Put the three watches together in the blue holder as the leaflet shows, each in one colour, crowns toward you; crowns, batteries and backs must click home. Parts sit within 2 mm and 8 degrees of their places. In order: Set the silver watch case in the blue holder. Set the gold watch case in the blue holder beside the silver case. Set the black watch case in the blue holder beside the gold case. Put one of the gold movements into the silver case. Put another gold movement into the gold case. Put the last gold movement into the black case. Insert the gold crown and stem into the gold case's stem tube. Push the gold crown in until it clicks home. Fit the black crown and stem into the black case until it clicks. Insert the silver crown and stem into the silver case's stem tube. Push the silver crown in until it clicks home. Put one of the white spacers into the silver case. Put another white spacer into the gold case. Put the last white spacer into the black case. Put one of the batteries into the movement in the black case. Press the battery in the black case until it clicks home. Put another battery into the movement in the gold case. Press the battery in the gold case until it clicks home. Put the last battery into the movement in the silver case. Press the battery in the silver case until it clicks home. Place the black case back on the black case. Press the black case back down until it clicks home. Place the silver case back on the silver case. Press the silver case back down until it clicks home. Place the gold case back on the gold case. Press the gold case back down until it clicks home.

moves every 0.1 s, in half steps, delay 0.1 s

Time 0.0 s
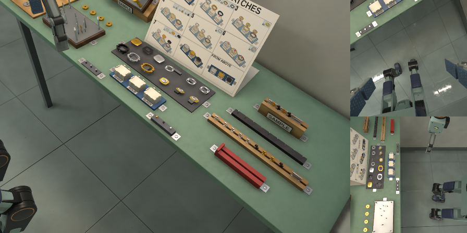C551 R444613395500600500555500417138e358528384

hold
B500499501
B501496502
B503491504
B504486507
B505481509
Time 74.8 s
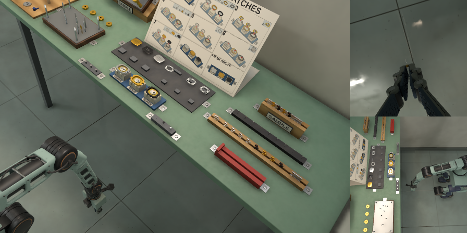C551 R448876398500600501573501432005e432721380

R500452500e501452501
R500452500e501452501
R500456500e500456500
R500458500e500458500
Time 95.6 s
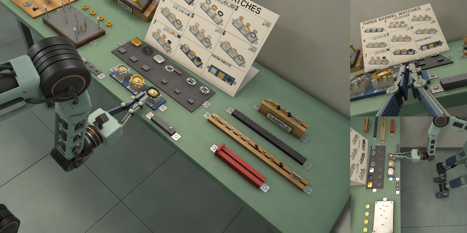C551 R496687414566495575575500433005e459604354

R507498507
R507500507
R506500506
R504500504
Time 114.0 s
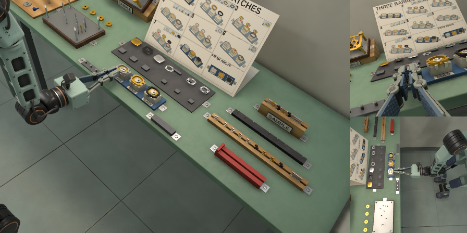C551 R470686440572508569569501428005e414593388

R500500500
hold
hold
hold
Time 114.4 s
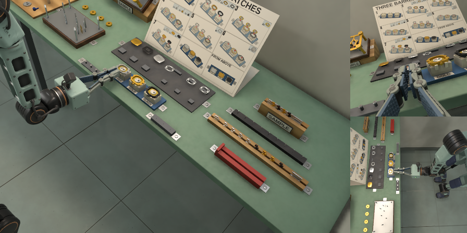C551 R470686440572508569569501428005e414593388

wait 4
R499500499
hold
hold
R501500501
R504500504
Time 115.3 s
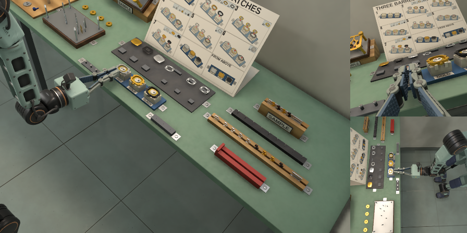C551 R470686440572508569569501428005e414593388

R506500506
R500500500
hold
hold
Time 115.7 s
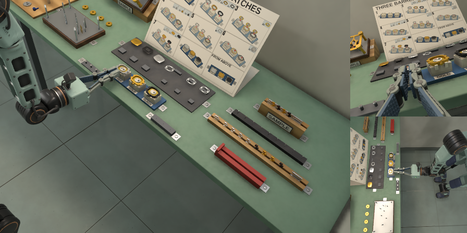C551 R470686440572508569569501428005e414593388

hold
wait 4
R499500499500496500500
R500498497500490500500
R501498496500482500500
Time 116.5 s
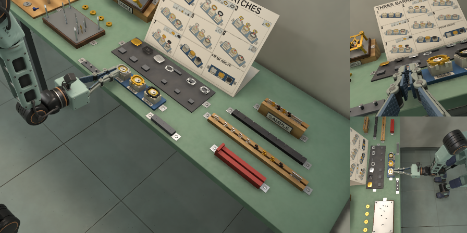C551 R469686440570508570571501429005e415593388

R503500500500484500500
R504502504
R500500500
hold
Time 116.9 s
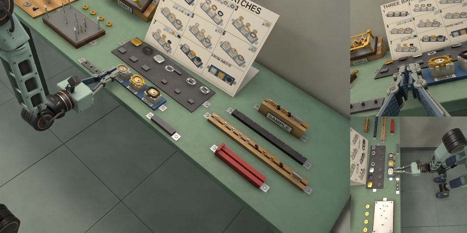C551 R470686440565508576576501435005e417593388

hold
hold
hold
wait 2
R499502501500502500500
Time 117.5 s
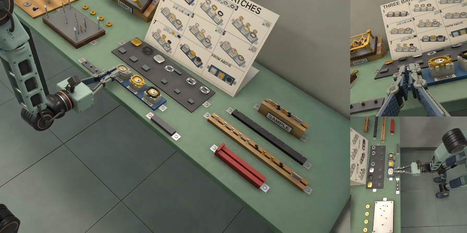C551 R470686440565508576576501435005e416593388

R497502500500506500500
R494500500500514500500
R496500501500520500500
R496500504500522500500
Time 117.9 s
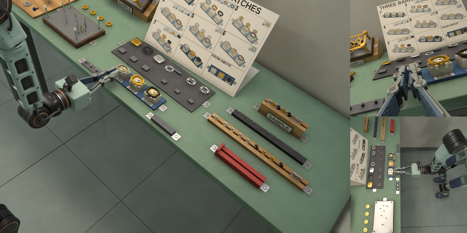C551 R469686440571508570570501428005e414593388

R496500504500522500500
R499500504500518500500
R504500507
R508502506
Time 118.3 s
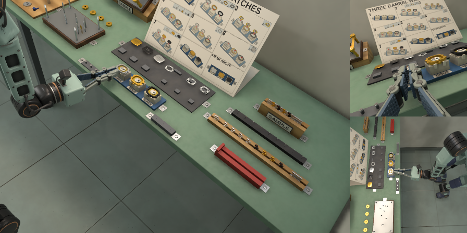C551 R469686441579508561561501421005e412593389

R507500504
R500498500
hold
hold
